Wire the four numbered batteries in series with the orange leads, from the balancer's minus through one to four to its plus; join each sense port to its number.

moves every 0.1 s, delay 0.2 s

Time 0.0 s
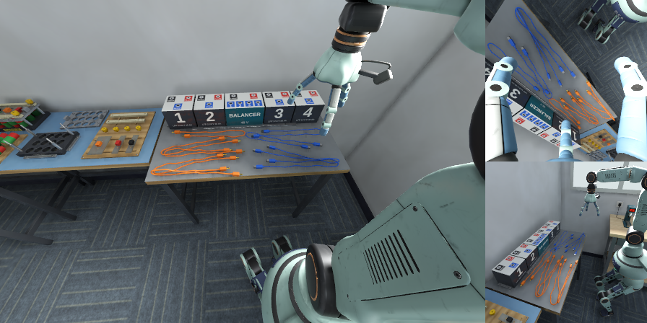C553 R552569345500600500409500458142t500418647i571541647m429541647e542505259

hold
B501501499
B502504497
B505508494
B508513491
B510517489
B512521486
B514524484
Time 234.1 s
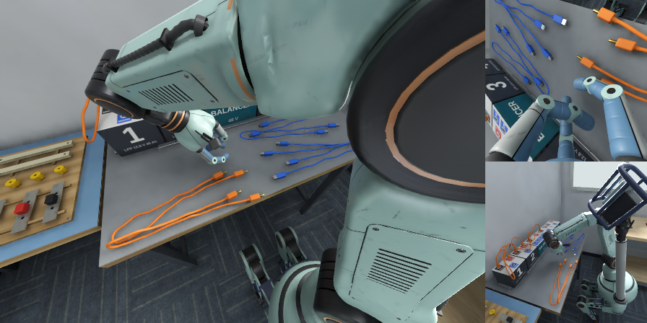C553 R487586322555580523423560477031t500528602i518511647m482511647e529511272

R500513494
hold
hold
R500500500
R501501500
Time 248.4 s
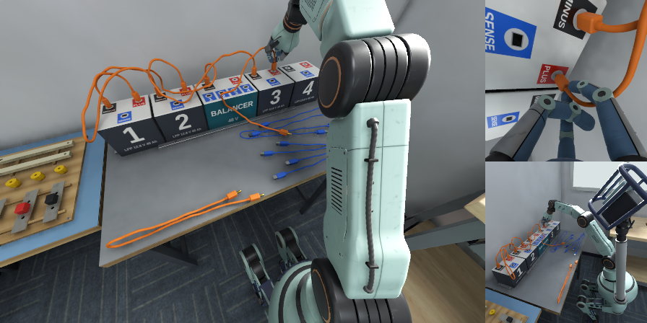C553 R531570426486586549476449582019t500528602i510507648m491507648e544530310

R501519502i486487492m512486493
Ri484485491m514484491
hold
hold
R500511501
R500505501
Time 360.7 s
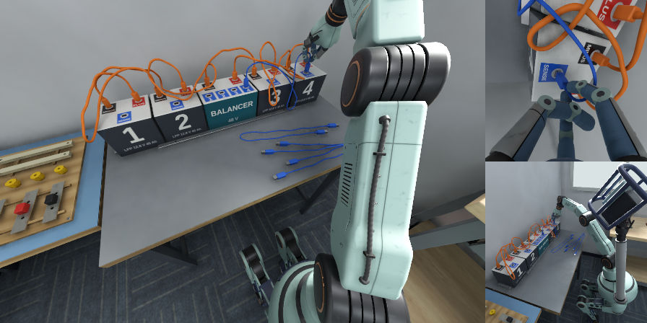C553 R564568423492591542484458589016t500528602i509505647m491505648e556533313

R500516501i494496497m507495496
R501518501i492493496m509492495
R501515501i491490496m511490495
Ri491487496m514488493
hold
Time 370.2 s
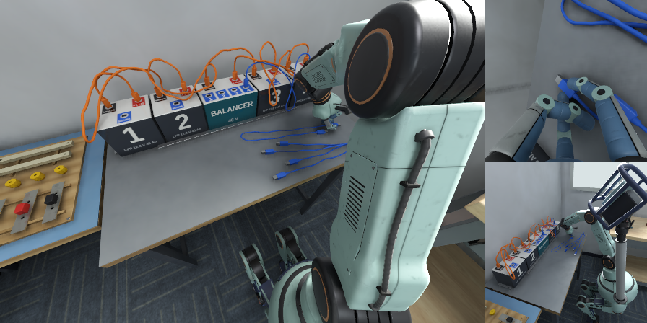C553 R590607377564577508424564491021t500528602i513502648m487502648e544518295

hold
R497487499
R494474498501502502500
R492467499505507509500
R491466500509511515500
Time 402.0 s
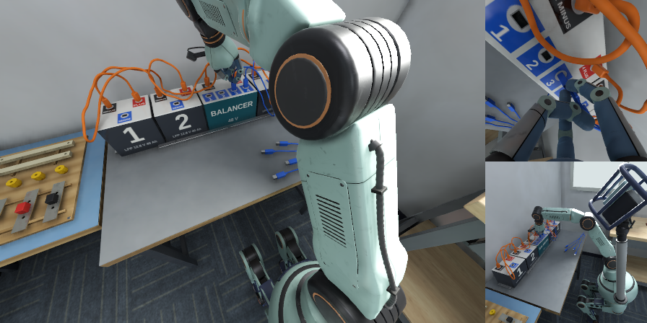C553 R490570389523590538550456574015t500528602i510502648m493502647e523523294

R500514503
R500508503
R500503503
R500499502
R500499500i496509498m500512500
R500499499i495516497m500520499
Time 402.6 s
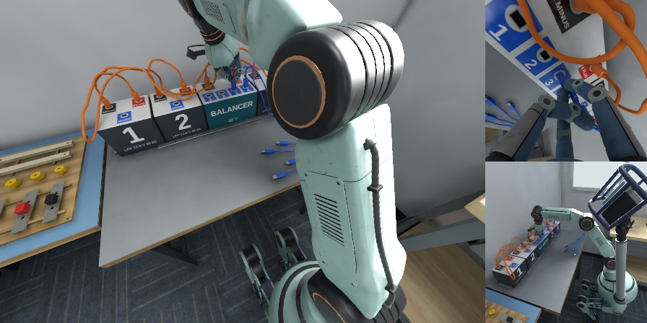C553 R490569390523590536550457575014t500528602i509499648m493497646e523523295

Ri496523497m499526499
Ri494519495m502523496
Ri493512497m503509499
Ri498496500m502491501
Ri501486502m501483502
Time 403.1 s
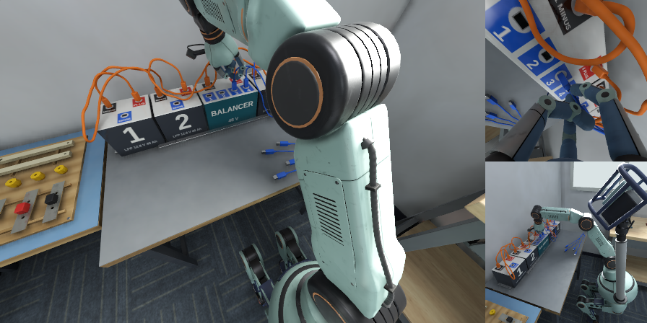C553 R490569389523591535550458576027t500528602i507515645m492518645e523524295

Ri506489502m497487501
Ri512497501m491498499
hold
Rm493503500
hold
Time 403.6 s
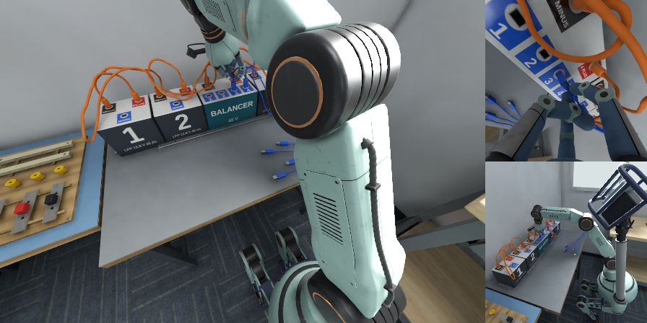C553 R490569389523591535550458576020t500528602i508510646m490508647e523524295

hold
hold
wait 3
R499492489
R499485477
R507484465
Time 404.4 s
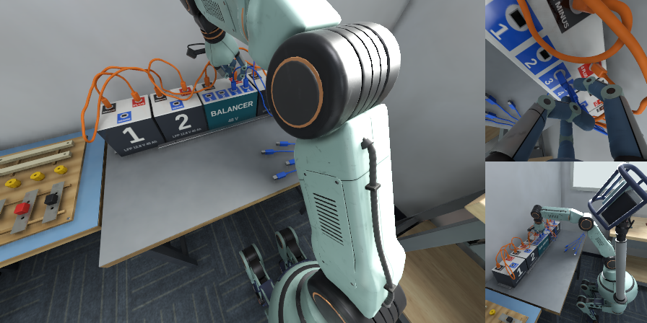C553 R490569389523591535550458576030t500528602i518510647m482511647e523524295

R517488459499501501500
R526494463495506508500
R532500468490511516500
R534504474488512519500
R535506476488513519500
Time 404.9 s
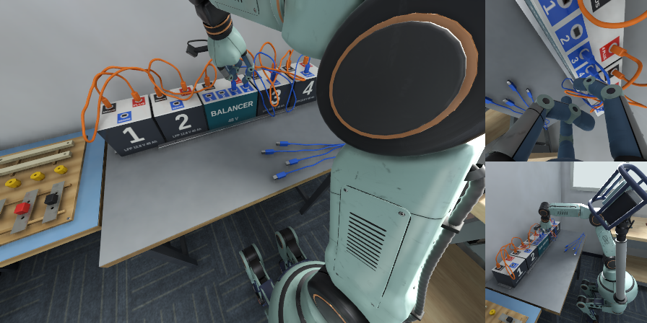C553 R497563372520593532555462575030t500528602i518510647m482511647e533513280

R537508477488513519500
R537510480488512519500
R537512481488513519500
R537513482488513519500
R537515483488512519500
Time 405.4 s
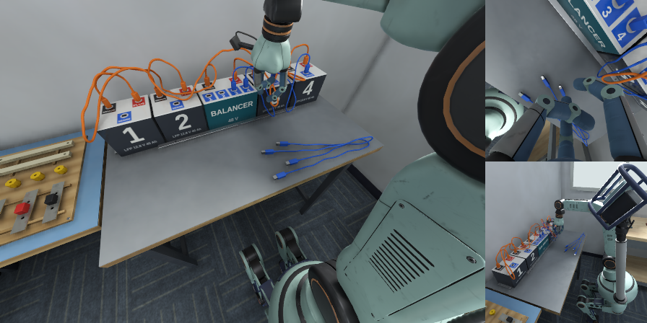C553 R516567358489599510578503563030t500528602i518510647m482511647e542507267

R536517484489512518500
R537519484488513519500
R536520484488513519500
R536523484488513519500
R533525485489512518500
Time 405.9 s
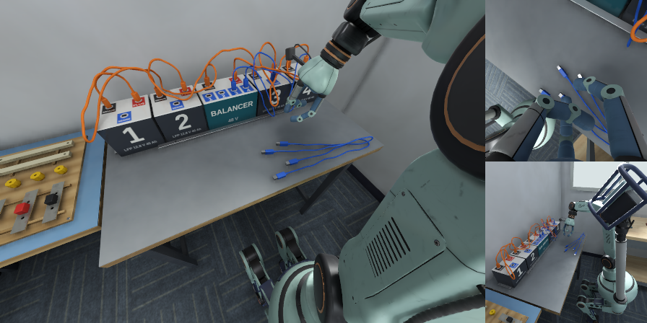C553 R535575349454589496581544538030t500528602i518510647m482511647e543507267

R530530486489511517500
R526533487490510515500
R516531489493506510500
R505525492
R500515496
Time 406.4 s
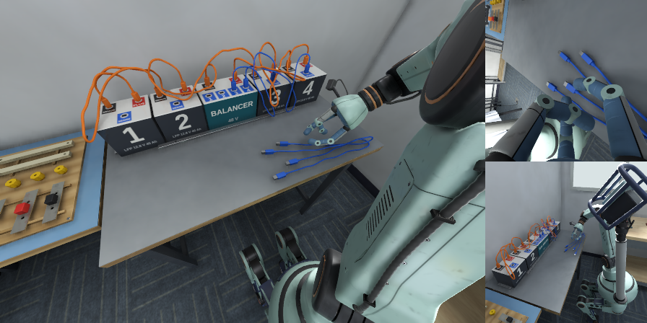C553 R552589340426567493566575508030t500528602i518510647m482511647e552511280

R500505499
R500501500500500499500
hold
hold
B504505500
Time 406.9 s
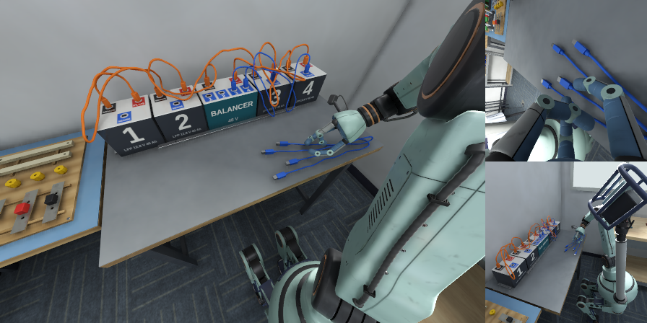C553 R553596338424564493564577506030t500528602i518510647m482511647e555512283

B512513500
B519521500
R498500501 B523526500
B522526500
B517521500
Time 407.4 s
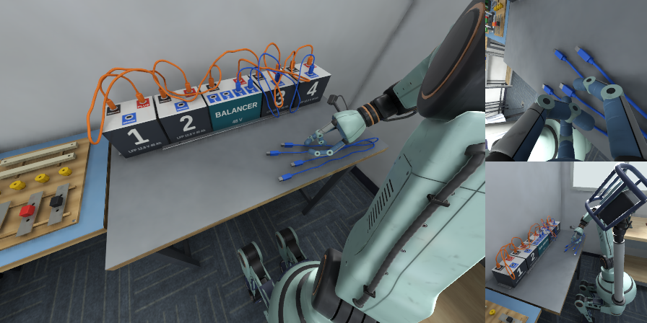C553 R553596338424564493564577506030t500528602i518510647m482511647e554512283

B510512500
hold
hold
hold
hold
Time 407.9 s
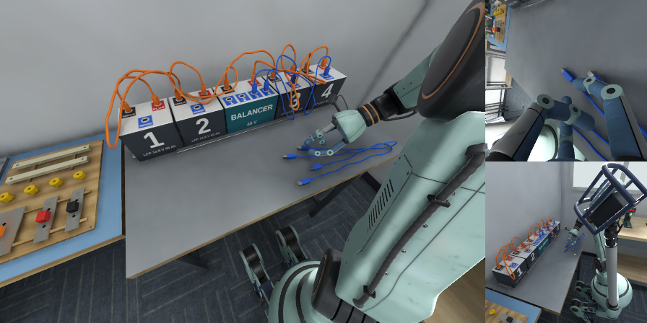C553 R553596338424565493564576506030t500528602i518510647m482511647e555512283

hold
R491502499500499498500
R482506497501498496500
R474511495501498495500
R473514495501498494500
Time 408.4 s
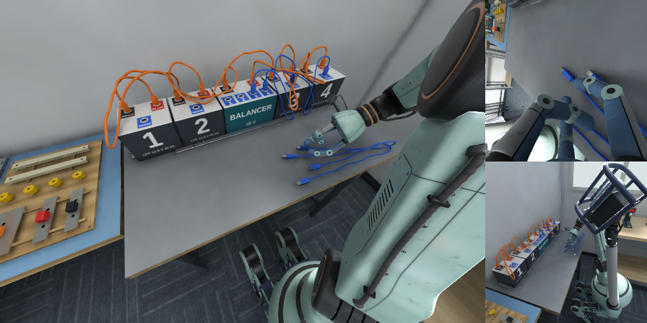C553 R552596338425565492565576506030t500528602i518510647m482511647e553512282

R480515497
R489514497
R496510495
R500503492
R501500490
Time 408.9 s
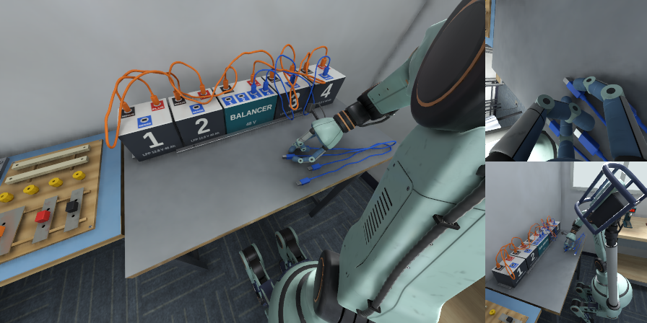C553 R541604336430571491570571509030t500528602i518510647m482511647e549510279

R501500491
R501500495
R500500498i500501500
Ri500502500
R500500500i499503500
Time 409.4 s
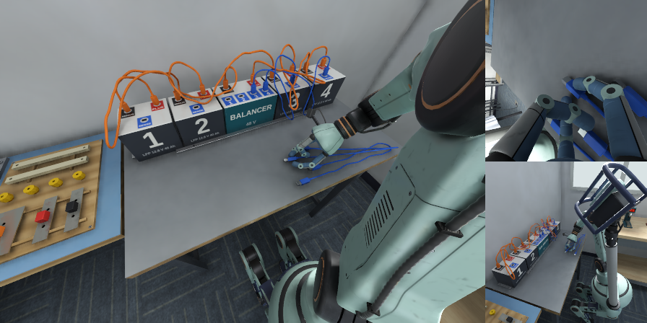C553 R541604332430571492570571509030t500528602i518510647m482511647e548510277

Ri499503500
Ri498503500
hold
Ri500499500
Ri501498500
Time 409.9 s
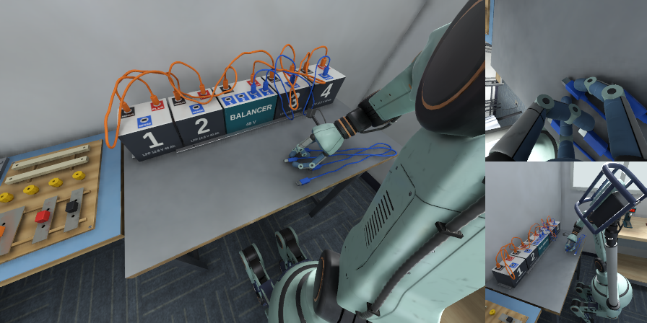C553 R541604332430571491570571509031t500528602i518512647m482511647e548510276

hold
R500500503499497501500i501498500
R500501507499494502500i500499500
R500503508499493503500
R500505506499494503500
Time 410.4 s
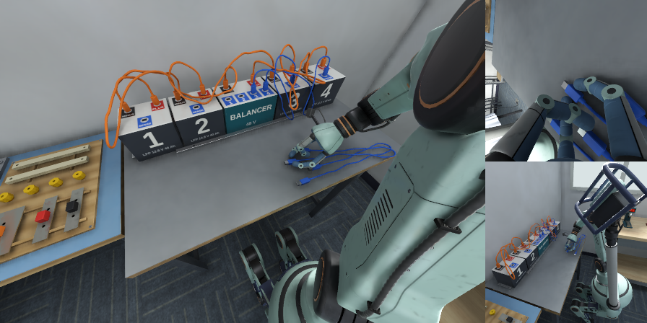C553 R541604333429570489569572511031t500528602i518511647m482511647e548510278

R500504504500496502500
hold
hold
R501501498
R501502498
